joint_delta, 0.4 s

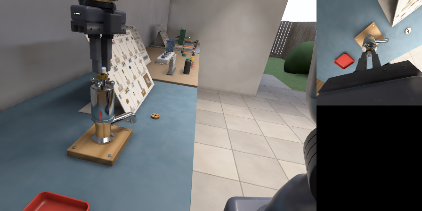R joints 35 28 70 0 82 0, 446 -272 1079, 0 0 -100, -58 -82 0, 17. Torso joints 488. Camera 353 172 1194, -10 -90 -42, -99 6 11

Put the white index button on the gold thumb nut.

R500503503500495497484
